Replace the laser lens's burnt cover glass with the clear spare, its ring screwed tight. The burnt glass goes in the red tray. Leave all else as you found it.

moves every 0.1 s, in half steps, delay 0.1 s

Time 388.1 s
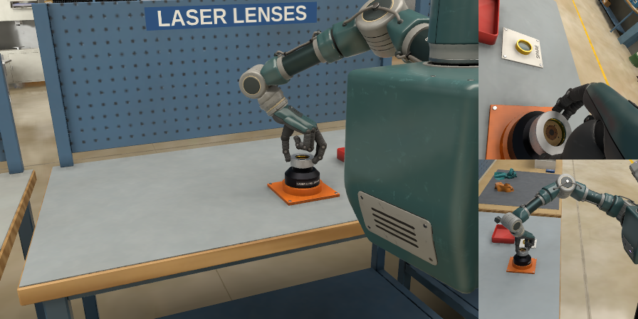C518 R537585510500600500597500474053t515513625i524581626m506580625r491540564l479539558e573506473

Rt501509499i499492499r499500498l500501498
Rt501510499m500493499r499501498l500501498
R497502497499492502500t501511499i499491499
R497502497499456502500t501513499m501492499r500501498
R499502498500416500500
R498502499500392500500t498515498i499489499m501492498l500500499e554482508
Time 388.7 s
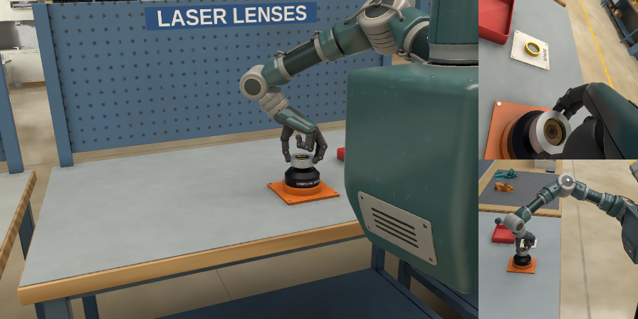C518 R537585509500600500600500501052t519513625i523581625m505579625r490541561l478540556e576503472

R498502501498384499500t495516498m501491498r500500499e580502520
R496502501498384501500e594514522
R494502498500384500500t499518497i499488499m501489498r500501499l501500499e597516517
R495500496500386500500e601516512
R495500496500386500500t503521497i499488499m501488498r500501499l501501499
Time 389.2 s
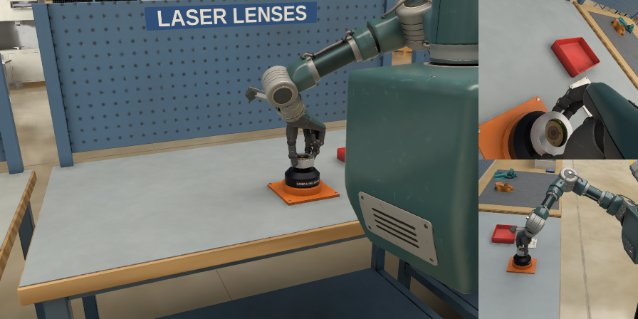C518 R537585510500600500554500584052t512513624i524580625m505580625r490542560l479540554e598505476

R493502494498386501500e613520499
R493502494498384501500t505523496i498487498m501487497r500500499l500501499e617534494
R495502494499384502500t506524496r500500499l500500499e610538487
R495502494500388500500t506526495i498486498m501486497
R496502493500400500500
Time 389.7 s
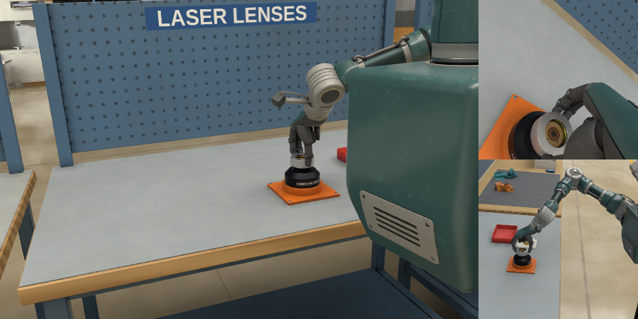C518 R537585510501600500461500592051t513513624i524579625m506579625r490542559l478541553e624511474

R496504493498410499500t505529494i498485498r500500499l500500499e550516486
R496504493498418501500
R496504493498424501500t506531493m500485496r500501498
R494504492498428501500t506532492i499484497e518542501
R494504492498428499500t506534492m500485496l500501499e512566508
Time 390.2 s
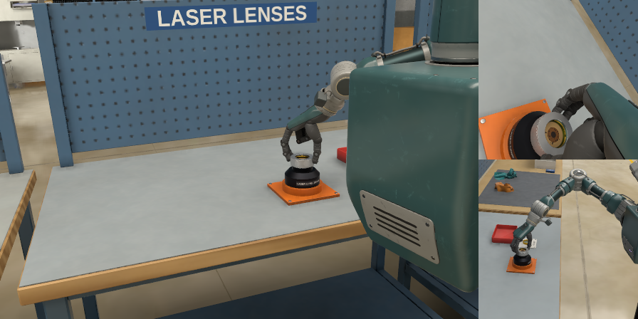C518 R537585510500600501411500545051t514512624i523578625m505578624r490543557l478541552e632515472

R495504490498422499500e500576513
R497504491498414499500t506536492i498485498m501486497e483562516
R497504491498408499500e461542519
R497504491498398499500e438536525
R497504491496390499500e417528527
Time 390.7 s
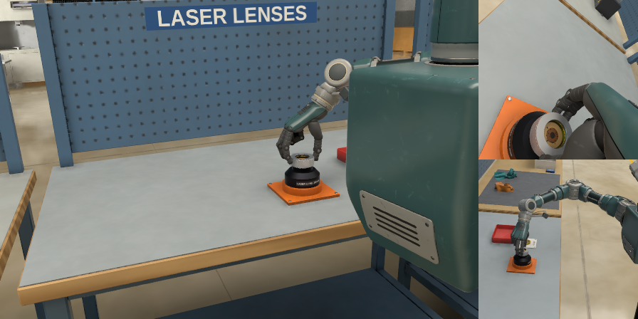C518 R537584510500600501404501473051t515512624i524578625m505577624r490543556l478542551e626528476

R497504491496384499500e398524528
R498504491498384499500e386518524
R498504491498384499500e380512516
R498504493498386499500e377502507
R498504493499386498500t501537491r499500499
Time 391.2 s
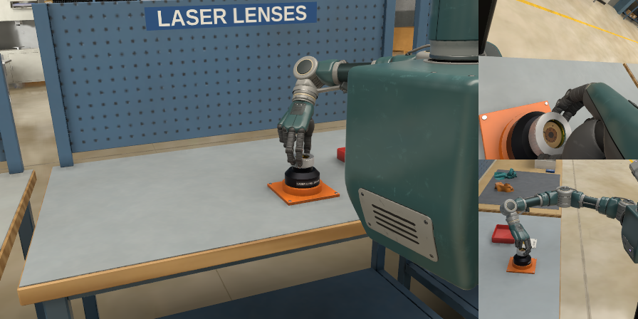C518 R536585510499600500469500405051t518511625i524578625m505576624r490543556l478542551e600531481

R499502496499386498500
R499502496499386498500e407482489
R499502496499396498500t499522496i499490498m501492498e429460485
R499502496501422498500t500503500i500498500m500498500e453458488
R499502498498456499500t500498500i500499500m500499500
